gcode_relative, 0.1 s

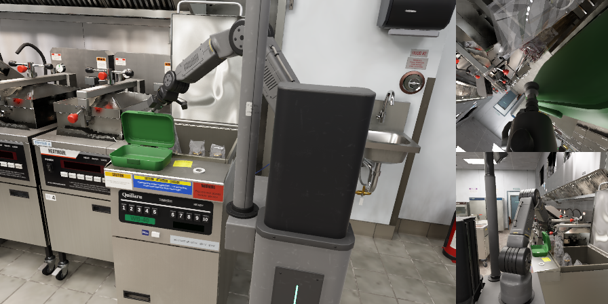R 338 591 174, 29 66 -70, -56 -48 -68, 40. Camera -791 66 466, 93 17 -34, 20 -98 5

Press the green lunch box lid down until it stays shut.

G91 G1 X-19.6 Y-0.5 Z-3.3 A0.0 B1.3 C0.5 S40.0
